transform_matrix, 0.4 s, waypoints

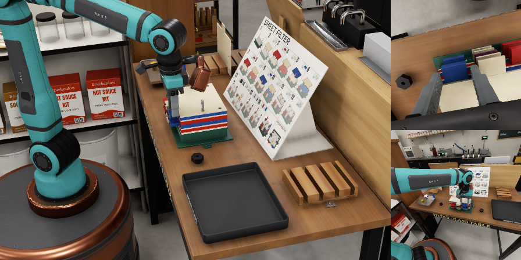R 388 -361 109, 0 1 -100, 17 98 1, 42. Camera -73 -1692 897, 31 79 -52, 92 -39 -4
matrix: -0.985 0.174 0.003 0.388 0.174 0.985 0.006 -0.361 -0.002 0.006 -1.000 0.109; gripper: 0.042

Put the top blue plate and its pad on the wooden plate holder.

matrix: -0.985 0.174 0.003 0.387 0.174 0.985 0.005 -0.361 -0.002 0.006 -1.000 0.098
